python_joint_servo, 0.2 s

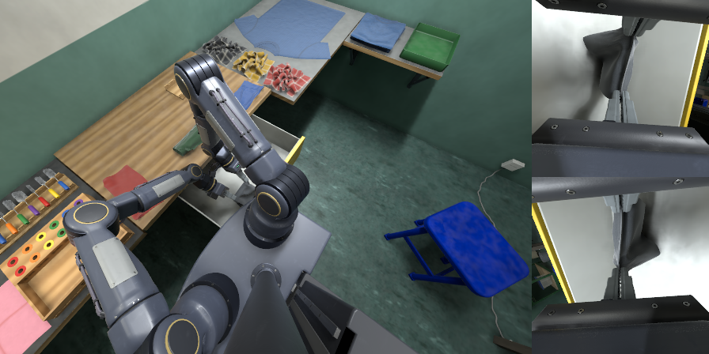R joints 5 63 -16 105 -19 47 -85, 282 -271 743, -60 -4 -80, 80 2 -60, 2. L joints -11 96 34 75 -34 54 -29, 279 -172 728, -59 -21 -78, -79 -1 61, 3. Torso joints 543. Base. Head -55 66. Camera 8 -50 1534, 23 -33 -91, -82 -57 0
right.servo_j([0.089, 1.100, -0.283, 1.824, -0.328, 0.825, -1.480])
right.gripper.move(0.002)
left.servo_j([-0.188, 1.676, 0.599, 1.317, -0.591, 0.944, -0.502])
left.gripper.move(0.003)
torso.move(0.543)
base.move(0.000, 0.000, 0.000)
head.move(-0.959, 1.151)

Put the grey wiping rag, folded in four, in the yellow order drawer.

right.servo_j([0.094, 1.103, -0.278, 1.802, -0.326, 0.825, -1.480])
right.gripper.move(0.000)
left.servo_j([-0.188, 1.678, 0.593, 1.294, -0.596, 0.950, -0.513])
left.gripper.move(0.000)
head.move(-0.957, 1.152)
